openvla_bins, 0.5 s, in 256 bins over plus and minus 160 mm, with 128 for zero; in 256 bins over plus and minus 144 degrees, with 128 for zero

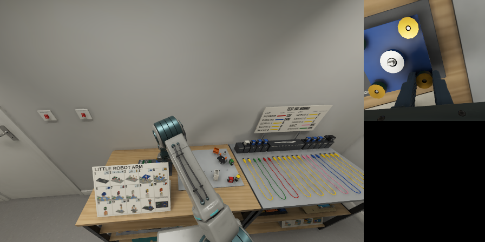R -112 336 897, 0 82 57, 99 9 -12, 23. Base. Camera 858, 0 -82 -57

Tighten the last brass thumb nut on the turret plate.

128 128 129 128 175 161 0 128 128 128
